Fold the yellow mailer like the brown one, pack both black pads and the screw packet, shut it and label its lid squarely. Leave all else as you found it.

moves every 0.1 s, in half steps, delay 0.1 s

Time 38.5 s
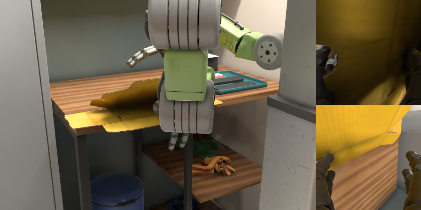C518 R490571532443581486422442477126t516432648i518574647m482574647r482426647e576542488 L506606513472574561469433567126t518575647i518426647m482426646r482575646e511552399

Rt503489496
Rt504488495 Lr500489504
Rt504486495
Rt505485494 Lt501490503i500501499m500501500
Rt505484494 Lr500488504
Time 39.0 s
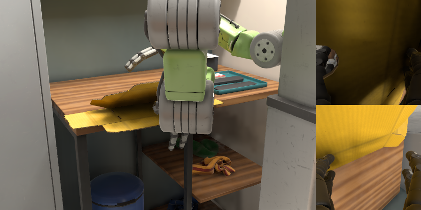C518 R490572532445583486421444476126t516431648i518574647m482574647r482426647e575542488 L506606513472574561469433567126t518575646i518426647m482426647r482575646e511552399

Rt506484494
hold
Rt507484493 Li500499500r500488504
Re513500487 Lt500490504
Rt507484493
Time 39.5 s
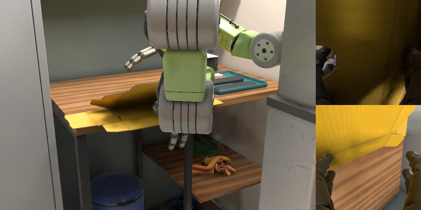C518 R490572532445582486421443476126t517430648i518574647m482574647r482426647e576541488 L506606513472574561469433567126t519574646i518426646m482426647r482575646e511552399

Rt507484493e513498487
Rt507483493 Lm500501500r500488504
Lt500490503
Li500500501r500488504
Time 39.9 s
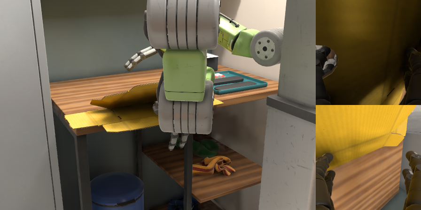C518 R490571532445582487421443475126t518430648i518574647m482574647r482426647e576540488 L506606513472574561469432567126t518574647i518426646m482427647r482574647e511552399

Rt506483492
Rt506482491
hold
Rt506481490 Li500502501m500499500r500487504
R509522492t506480490 Li500502500m500499499
hold
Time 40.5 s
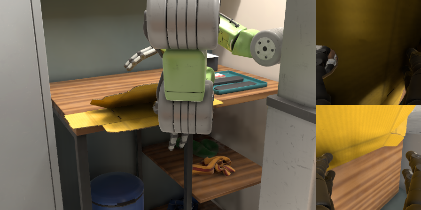C518 R489571532445582487421443475126t518429647i518574647m482574647r482426647e576540488 L506605513472574561469432567126t518574647i518427647m482426646r482574647e511552399

Lt501491503
hold
hold
Rt507480490 Lm500500501
Lm500501501
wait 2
Rt506480490 Li500499500r500488504
Lt500492503
Lt500492502
R510522493494504500500t506480490
Li500501500
Rt506479489 Lm500501501
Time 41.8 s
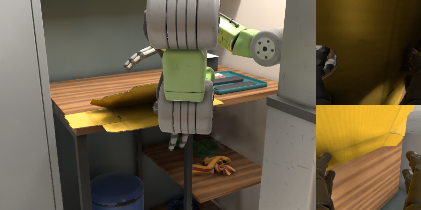C518 R489571532444582487422443475126t519427647i518574647m482574647r482426647e576541487 L506606513472574561469433567126t518574646i518426646m482426647r482574647e511552399

Lt501492503
hold
Rt505479489
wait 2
Rt505479488 Lm500502500
hold
Rt505478488 Lm500501500
hold
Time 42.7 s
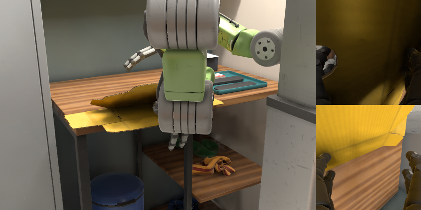C518 R489571532444582487422443476126t519426647i518574647m482574647r482426647e576541487 L506606513472574561469432567126t519574646i518426646m482427647r482574647e511552399

hold
Li500501501
R513524493 Lm500499500
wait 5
Rt505478488 Lm500501500
hold
Li500500499
hold
Rt504477488
Lt500492503i500499500
hold
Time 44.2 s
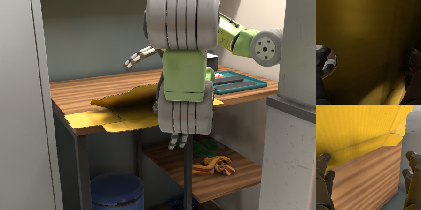C518 R489571532444582487422443476126t518426647i518574647m482574647r482426647e576541487 L506606513472574561469432567126t518574646i518426646m482426646r482574647e511552399

hold
Rt505478487
hold
Li500501501
Lt501492503r500487504
hold
R514516500490502510500t505478486
R521502510486502528500
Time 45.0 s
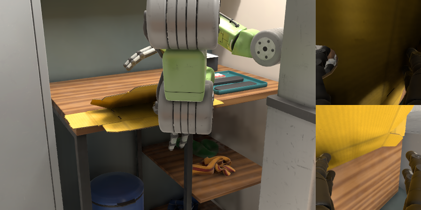C518 R489571532442580486423441476126t518425646i518574647m482574647r482426647e576541488 L506606513472574561469432567126t518574647i518425647m482426646r482574647e511552399

R530486519483502542500 Li500501500
R532474522481502552500t504482490
R534468523481500555500t502488494 Li500501500
R538466524482500556500t502495497
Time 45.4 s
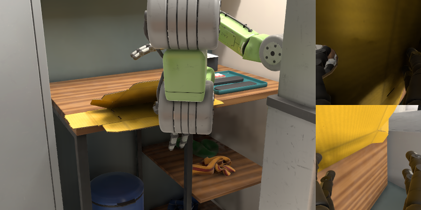C518 R494565535422559479444419483126t522411639i518574647m482574647r482426647e585546487 L506606513472574561469432567126t519574647i518426647m482426646r482574647e511552399

R539464529482500556500t501501501
R538464530482500556500t501505503 Lm500500501
R534462540484502555500t498508505 Lt500493503
R528464548484502552500t497509505
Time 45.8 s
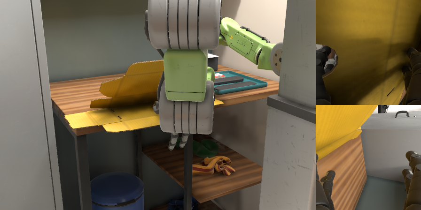C518 R501556541406521474480402494126t523412640i518574647m482574647r482426647e591549488 L506605513472574561469433567126t519574647i518427647m482425647r482574647e511552399

R515466555488500542500t497509505
R498470555493500524500t498508504 Lt500493502m500501500
R490478547497502511500t498506503
R488490534499502504500
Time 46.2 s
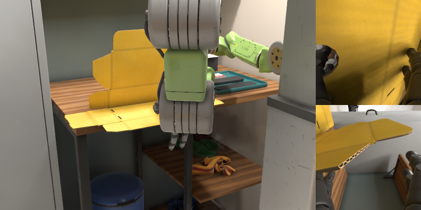C518 R503548552404495473505400501126t519423646i518574647m482574647r482426647e589547498 L506606513472574561469433567126t518575647i518427647m482426647r482574647e511552399

R490498524 Li500499500
R491498520
R493502521500502503500
R491506523
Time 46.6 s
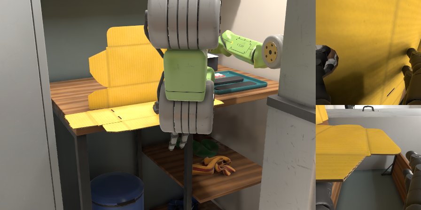C518 R501547558404493474507400501126t518426647i518574647m482574647r482426647e587545503 L506606513472574561469433567126t518575647i518425647m482426647r482574646e511552399

R491510523499504501500 Li500501500
R491510520500506500500 Lt501493502
R507512518506500497500 L497506497487498496500
R531512517518490493500 L499494496475498488500
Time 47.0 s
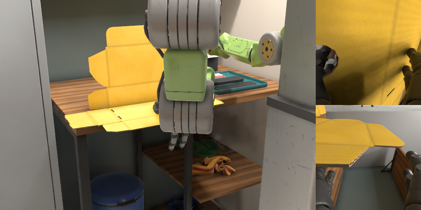C518 R500549563403492476508400501126t518426647i518574647m482574647r482426647e586544507 L506606513472574561469433567126t519575646i518426647m482426647r482574646e511552400

R555514519531482489500 L500480494462498481500m500501500
R572518522537476486500 L503468492451498475500
R580520525541470485500 L504456493447500474500
R582520523543468486500 L504450493447500474500t500495502
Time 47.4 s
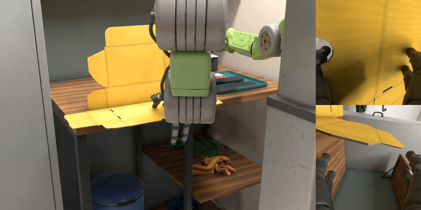C518 R513554567408507462501402479126t518426647i518574647m482574647r482426647e589536519 L507600511482590539461457582126t519571647i518426646m482426647r482571648e514548413

R575522516544466488500 L499446496452496477500r500493502
R561524505545466486500 L487442501463486480500t499504499r500497501
R537526492547470485500 L477450505478474486500t499506498m500499500r500508498e489468566
R514530478548472484500 L469470508492462491500r500510497
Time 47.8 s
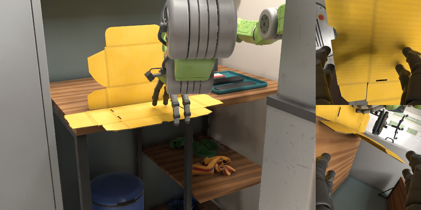C518 R528560570421530447502414448126t518426647i518574647m482574647r482426647e590528527 L506589511496599509451490586126t519570648i518426647m482427647r482563650e513539430

R500530469548474484500 L462488512501452496500r500509497
R496530467545472483500 L457496514506446497500
R493534467543470483500 L457498514506446497500
R493534467543468483500 L459498515506448497500
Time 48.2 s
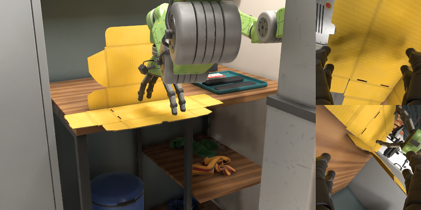C518 R528568564437558448506437423126t518426647i518574647m482574647r482426647e586533520 L498587514496600508423492563126t518574647i518426647m482425647r482573647e511538434

R495536466541466482500 L459498515507446499500
R495534469538464482500 L459496515509446497500
R493532467536462482500 L460498514509446497500
R493534467533462482500 L460498514509448497500
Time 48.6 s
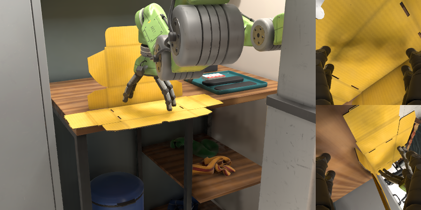C518 R528576558459580456521461410126t518426647i518574647m482574647r482426647e580537513 L488586518495599511404492526126t518574647i518426647m482425647r482573647e509536437

R495532469528464483500 L460498514507450496500
R496526473524468485500 L459496515507448496500
R499518482517478489500 L460498514510446496500
L463502514510450496500
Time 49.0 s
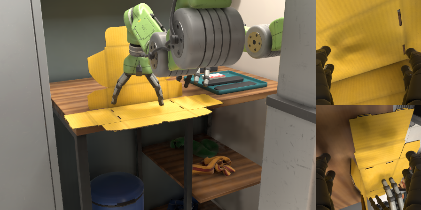C518 R527583552480592466540476412126t518426647i518574647m482574647r482426647e576540507 L479586522493599514401495486126t518574647i518426647m482425647r482573647e506535440

L469510511507460496500
R501498499500500500500 L479518507506470497500
L487516504504482499500
L494508500
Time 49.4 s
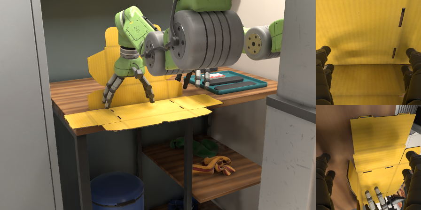C518 R527584552481592467542477412126t518426647i518574647m482574647r482426647e576540507 L473589524492598517409500459126t518574647i518426647m482425647r482573647e505536441

L500502497500498500500
hold
hold
R486510483e493504493 L501506499
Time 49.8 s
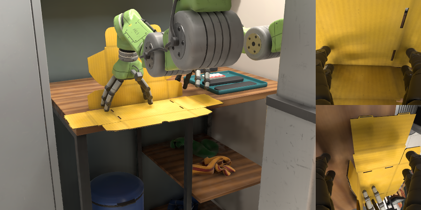C518 R527584552481592467542477412126t518426647i518574647m482574647r482426647e576540507 L473590524492598517410500457126t518574647i518426647m482425647r482573647e504536441

R473520467500502500500e492508483 L501514499500502500500
R480516474e493508487 L501516499
R497504489e499502496 L503514497501502501500
R514496489 L501512496
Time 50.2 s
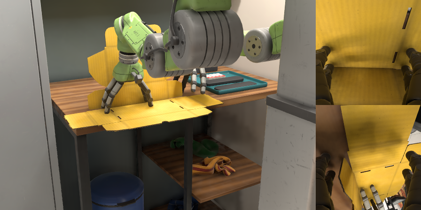C518 R523587547481592467541477412126t518426647i518574647m482574647r482426647e575542504 L473592524492598517409500458126t518574646i518426646m482425647r482573647e505537441

R528494480
R534494469
R531494461503500500500
R524500456507500501500
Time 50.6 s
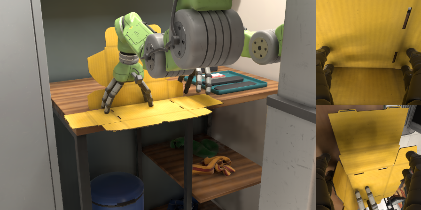C518 R529586542481593467541477412126t518426647i518574647m482574647r482426646e580543496 L473592524492598517409500458126t518575646i518425646m482425647r482573647e505537441

R516506453513500502500
R505512451518498502500 Lt500499500i500502501
R495514449520498500500r500502501
R482514450523498497500
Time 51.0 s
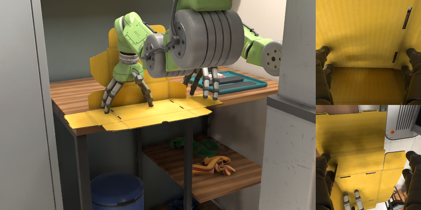C518 R531587532480596479541489410126t518426647i518574647m482574647r482424646e586551484 L473592524492598517409500458126t518575646i518425646m482425647r482573647e504537441

R472514454526498492500r500503501
R461510463521498485500r500503501 Lt500498501
R454508473516498479500r500503501
R449506483510500482500r500503501 Lt501498501i500503501
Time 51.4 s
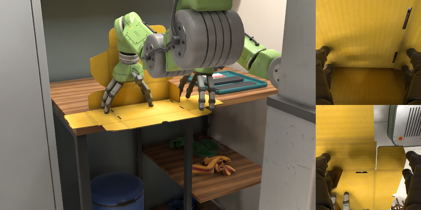C518 R525590524488599495542501409126t518426647i518574647m482574647r482426646e583554478 L473592524492598518409500458126t518575646i518425646m482425647r482573647e504537441

R446506491506500486500
R452504502 L503512497i500503502
R460502508
R479502507r500499500
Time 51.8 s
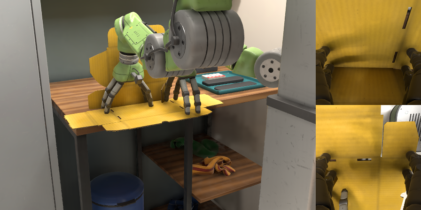C518 R514591524497600499541500409126t518426647i518574647m482574647r482429647e574552481 L473592524492598517409500458126t519575646i518425646m482425647r482573647e504537441

Rr500498500 Lt500497502
Rr500497499 Li500504501
Rr500497499
Rr500497499 Lt500497501
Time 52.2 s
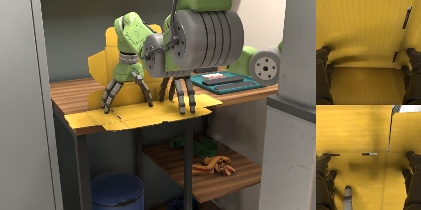C518 R513591524497600499542500409126t518426647i518574647m482574647r482428648e574552481 L473592524492598518409500458126t519575647i518426647m482425647r482573647e504537441

Rr500497499
R499500501r500497499
hold
R501500501r500497499
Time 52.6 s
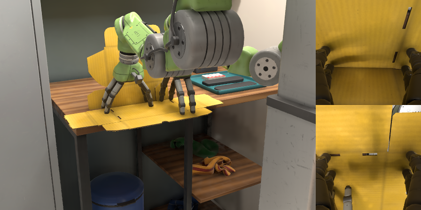C518 R512592524497600499542500409126t518426647i518574647m482574647r482427647e574552482 L473592524492598517409500458126t519575647i518425646m482425647r482573647e504537441

Rr500497498 Lt500496501
hold
hold
Li500505502
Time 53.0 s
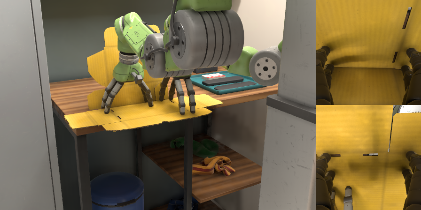C518 R513592525497600499542500409126t518426647i518574647m482574647r482426646e574552482 L473592524492598517409500458126t518575646i518425646m482425647r482573647e504537441

hold
hold
hold
hold
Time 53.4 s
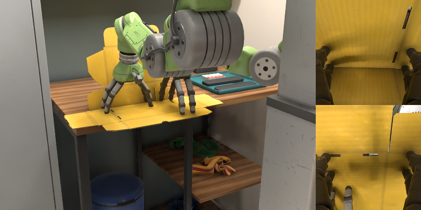C518 R513592525497600499542500409126t518426647i518574647m482574647r482426646e574552482 L473592524492598517409500458126t518575646i518425646m482425647r482573647e504537441

hold
Lt500495502i500506502
Rr500498500
hold
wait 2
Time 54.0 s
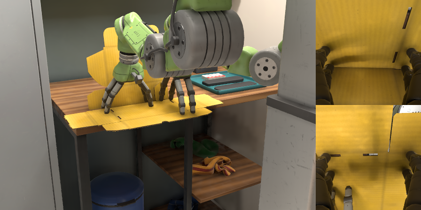C518 R513592525497600499542500409126t518426647i518574647m482574647r482425647e574552482 L473592524492598517409500458126t518575646i518425646m482425647r482573647e504537441

R521496493
R543494489
R557494495497500508500 Li500507503
R559492509491500517500r500500499 Lt500494502
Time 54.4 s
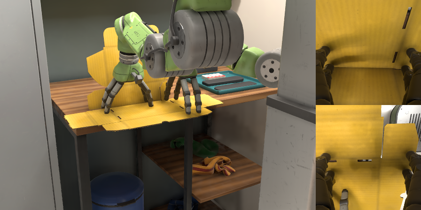C518 R520591523494600498542501409126t518426647i518574647m482574647r482425646e580554478 L473592524492598517409500458126t518575646i518425646m482425647r482573647e505537441

R556492520484500521500r500501500
R548490529480502522500t500503500i500497500m500497500r500504500
R531476529487514521500t500509500i500492500m500492500r500509501
R514460526500528517500t500511500i500488500m500488500r500512500
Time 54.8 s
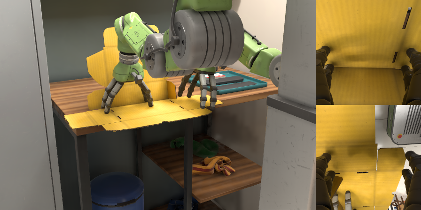C518 R530587528477597488538498407124t518430647i518570647m482570647r482430647e588554479 L473592524492598517409500458126t518575646i518425646m482425647r482573647e504537441

R508446526505538517500t500510500i500489500m500489500r500511500 Li500507503
R507438527507544521500t500507499i500489499m500489499r500511499
R507448513507548521500t500506500i500489500m500489500r500511500 Li500508503
R507470490508548520500t500505500i500489500m500489500r500512500 Lt500494502
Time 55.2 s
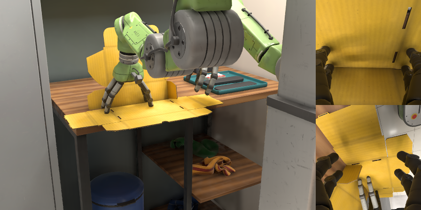C518 R531575534461592503506506400097t518442647i518555647m482555647r482445647e592554475 L473592524492598517409500458126t518574646i518425647m482425647r482573647e504537441

R503504455511548517500t500506500i500488500m500488500r500512500
R499530425513550516500t500508500i500495500m500495500r500505500
R499544408513550516500t500509500i500495500m500495500r500505500 Lt500493502i500508502
R501550401514550517500t500509500i500497500m500497500r500504500
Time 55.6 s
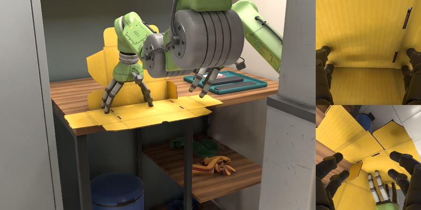C518 R531580520456586527468513406078t518451647i518545647m482545647r482455647e608560455 L473592524492598517409500458126t518574646i518426647m482425647r482573647e504537441

R502552402515548521500t500499500i500495500m500495500r500505500
R504550407515546524500t500508500i500482498m500482498r500518498
R499550411514544526500t500502500i500499500m500499500r500501500 Lt500493503
R495550415514542526500t500503499i500504500m500504500r500496500 Li500508503
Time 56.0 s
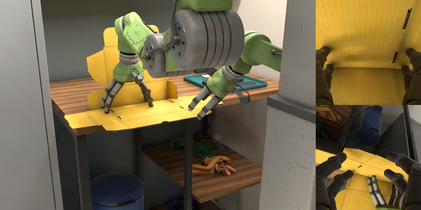C518 R531590500458574552435515426060t518458647i518534646m482534646r482466646e632558456 L473592524492598518409500458126t518574646i518426646m482425647r482573647e504537441

R481556429511542528500
R465562447505544528500 Lt501493502
R458562468501540524500 Li500508503
R458556485501532518500
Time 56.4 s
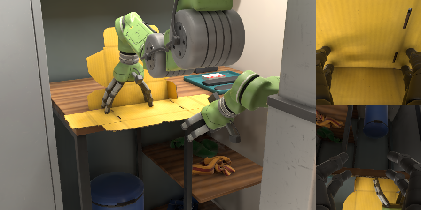C518 R525603489464562569413504451068t518458646i518541646m482541646r482459646e622562466 L473592524492598517409500458126t518574647i518426646m482425647r482573647e504537441

R472534494498520510500
R490512498
hold
Li500509504
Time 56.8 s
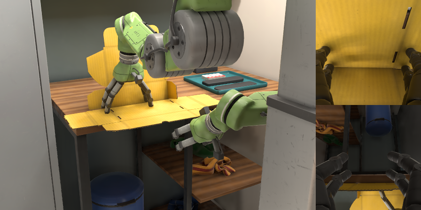C518 R522608489467561572409501459068t518458646i518541646m482541646r482459646e616564465 L473592524491598517409499458126t519573647i518426646m482425647r482573647e504537441

R500498503
R488496523499498501500 L501518496t500494503
R478492544 L501524496
R480480542 Lt500495502
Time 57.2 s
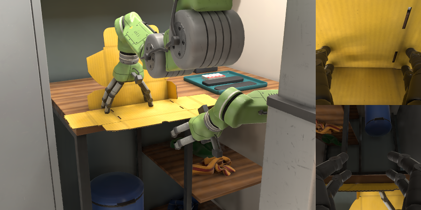C518 R520607493466561571409500458068t518458646i518541646m482541646r482459646e616564463 L473592524491598518409500458126t519573647i518426647m482425647r482573647e504537441

R486468528499500499500 L501526496
R491454517496500499500
R496446510492500497500
R493440513486500494500
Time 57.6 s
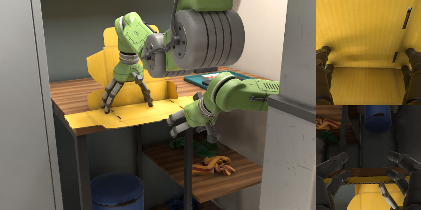C518 R518598497467564569410500457068t518458646i518541646m482542646r482459646e615563462 L473592524492598518409500458126t518574647i518426647m482425647r482573647e504537442

R487440524480502491500 Lt500495502
R481444535479502490500r500499500
R477452545477500488500e434500495 Lt501496502
R473466552475500488500e425500504 Lt501496501i500509502
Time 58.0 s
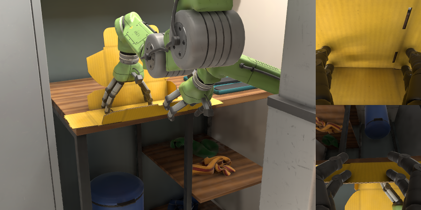C518 R515587503472577558410499457068t518458646i518541646m482542646r482458646e605563460 L473592524492598518409500458126t518574647i518426647m482425647r482573647e504537442

R470480558475500488500e421494513 L501526496
R470496558477502488500e428490521 Li500508502
R473510555482502490500m500501501r500500501e439492526
R480516542489500494500
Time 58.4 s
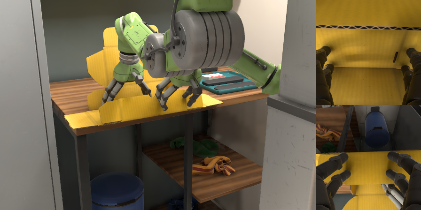C518 R510586514479587544409499458068t518458646i518541646m482541646r482457646e590561465 L473592525491598518409500458126t519574646i518426646m482425647r482573647e504537442

R487518530r500501501
R493514515m500501500
Li500508503
hold
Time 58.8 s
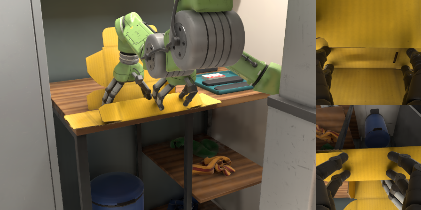C518 R509587517479588543409499458068t518458646i518541646m482542646r482457647e588561466 L473592524491598518409500458126t518575646i518426646m482425647r482573647e504537442

Rr500502500
Rm500501501 Li500508504
hold
Rr500503500
Lt501495502
Rm500502501
hold
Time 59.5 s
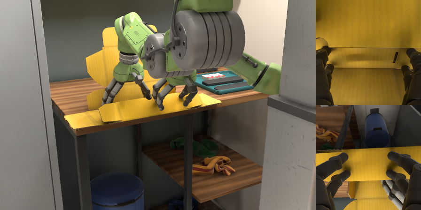C518 R509587517478588543410499457068t518458646i518541646m482542646r482457646e588561466 L473592524492598518409500458126t518574646i518426647m482425647r482573647e504537442

R496510507r500504500
Lt501494503i500507502
hold
Rr500504501
hold
Rm500502502
Rr500504501
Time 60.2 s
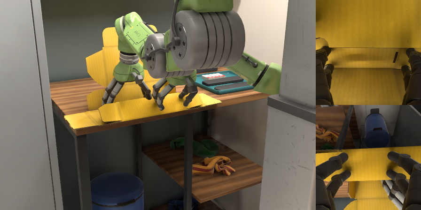C518 R509587517479588543410499457068t518458646i518541646m482542646r482457647e588561466 L473592524491598518409500458126t518574647i518426647m482425647r482573647e504537442

Lt501495502
Rm500502501r500505500 Lt501495501i500507502
hold
Lt501495501
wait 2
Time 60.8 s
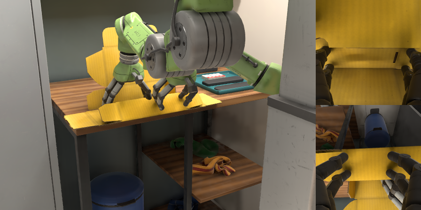C518 R509587517479588543410499457068t518458646i518541646m482542647r482458647e588561466 L473592524491598518409500458126t518574646i518426647m482425647r482573647e504537442

hold
Li500507503
Rm500502500 Lt501495502
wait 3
Rr500504499
hold
hold
Rr500502500
Rr500501500 Lt501494503
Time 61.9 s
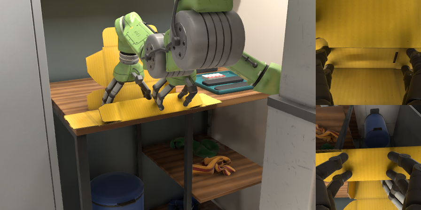C518 R509587517478588543410499457068t518458646i518541646m482542646r482461646e588561466 L473592524491598518409500458126t518574647i518426647m482425647r482573647e504537442

Rr500500501
hold
Rr500499501
Rm500503501 Lt501495502
Rm500503502r500498501
Lt501495501
Rr500497501
Lt501496501
Rm500504501 Li500507503
